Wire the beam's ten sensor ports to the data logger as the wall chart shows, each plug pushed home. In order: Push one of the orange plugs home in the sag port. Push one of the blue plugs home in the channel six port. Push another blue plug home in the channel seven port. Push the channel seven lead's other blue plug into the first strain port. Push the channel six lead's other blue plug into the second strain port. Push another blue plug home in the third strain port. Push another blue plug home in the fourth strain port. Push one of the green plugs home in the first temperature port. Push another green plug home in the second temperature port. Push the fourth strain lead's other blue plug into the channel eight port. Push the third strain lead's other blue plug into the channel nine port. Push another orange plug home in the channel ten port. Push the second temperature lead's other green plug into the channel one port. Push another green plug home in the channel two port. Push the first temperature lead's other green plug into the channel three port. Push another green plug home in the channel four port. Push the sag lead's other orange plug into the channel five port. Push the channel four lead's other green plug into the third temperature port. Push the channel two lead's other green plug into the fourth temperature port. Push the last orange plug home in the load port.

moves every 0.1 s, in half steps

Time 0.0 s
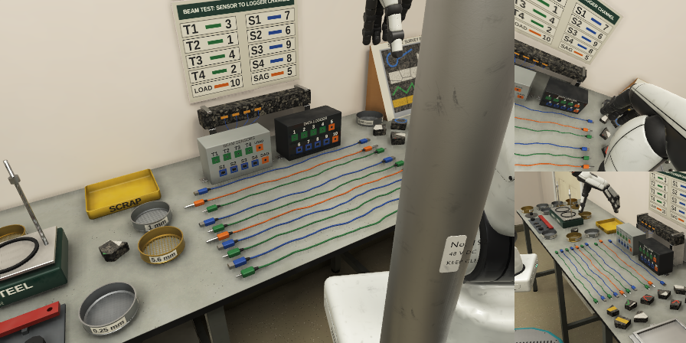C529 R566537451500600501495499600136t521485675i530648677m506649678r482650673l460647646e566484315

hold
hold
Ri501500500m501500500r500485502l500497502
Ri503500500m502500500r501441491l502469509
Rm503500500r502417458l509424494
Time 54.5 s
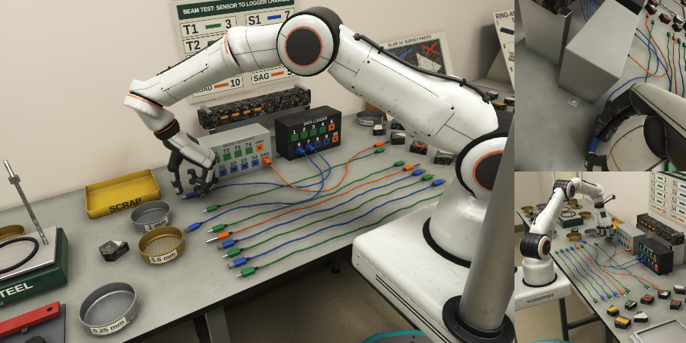C529 R439627457471596495589528536031t522540677i534592678m509592678r486557594l470556584e522526406

R480498476489476498500
R486498481492480500500
R494498489496488499500
hold
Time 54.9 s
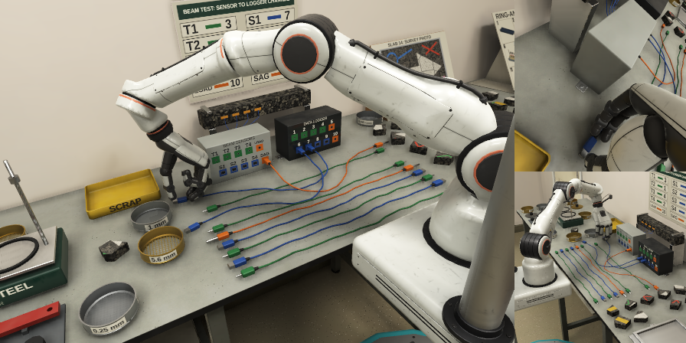C529 R436627452475596485583529547031t522540677i534592678m509592678r486557594l470556584e520529405

hold
hold
R504478499500500502500t500502500i500497500m500497500
R504462499502496502500t500504500i500495500m500495500
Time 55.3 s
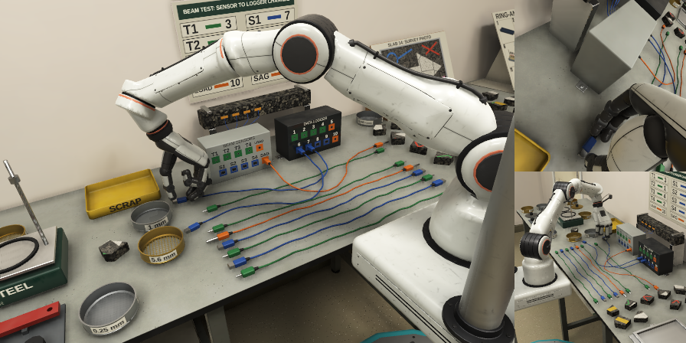C529 R436626452475596485583529547029t522541677i534592678m509592678r486557594l470556584e521528405

R508462500504484499500t500504500i500495500m500495500
R512474498505474497500t499500500i500499500m500499500
R512484498508470498500t500506499i500497499m500497499r500500498l500500499
R512490498508468498500t500502500i500499500m500499500r499500500l500499500
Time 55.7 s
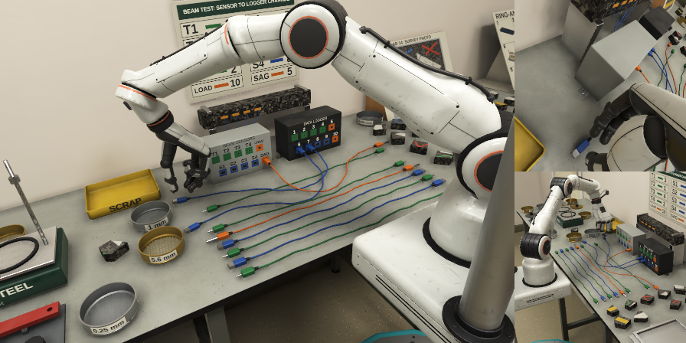C529 R438620452478596485574526562021t521545676i534587678m509587678r486557594l470556584e524521402

R514494497508466498500t500503499i500498499m500498499r500500499
R514494497510466498500t500499500i500501500m500501500r500500501l500500501
R514494497510468498500
R514494499507468496500
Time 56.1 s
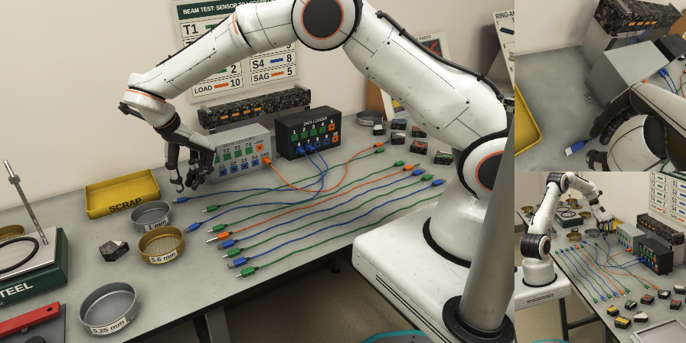C529 R440619452483598486556521580019t522547676i534586678m509586678r486557594l470555585e529514399

R514494499508468498500
R514494497510466498500
R516494497510466498500
R514496497508468498500
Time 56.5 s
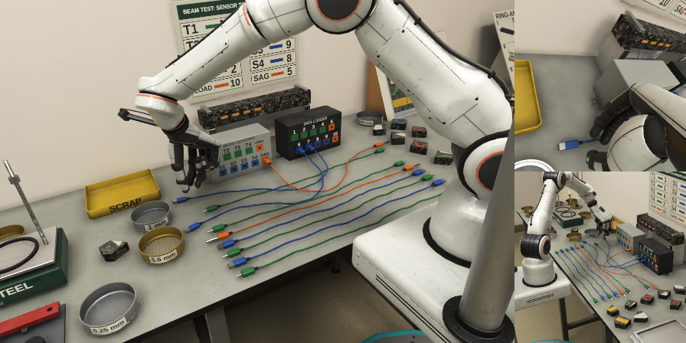C529 R443619452489599488534515593019t522546676i534587678m509587678r486557594l470556585e534508396

R514496497508468498500
R514496497508468498500
R514494497508468498500
R516494497508466498500
